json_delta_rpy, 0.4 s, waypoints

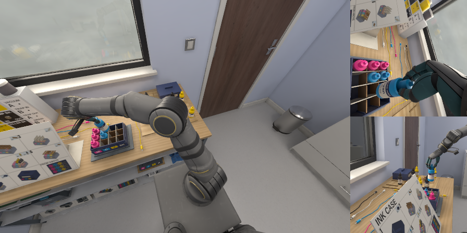R 468 382 254, 16 -21 -96, 80 60 0, 15, tips 13 26 104, 20 55 105, 6 53 105. Base. Camera 12 134 710, 59 -21 -78, -33 -94 0

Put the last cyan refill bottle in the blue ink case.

{"arm": {"position": {"x": -24.7, "y": 42.0, "z": -64.4}, "rotation": {"roll": 0.4, "pitch": -0.2, "yaw": 1.0}, "grip": 0.01, "thumb": {"thumb_x": 0.4, "thumb_y": 12.9, "thumb_z": -4.3}, "index": {"index_x": -0.7, "index_y": -6.4, "index_z": -1.5}, "middle": {"middle_x": -0.5, "middle_y": -7.4, "middle_z": -2.8}}, "base": {"forward": 0.0, "left": 0.2, "turn_left": 0.0}}
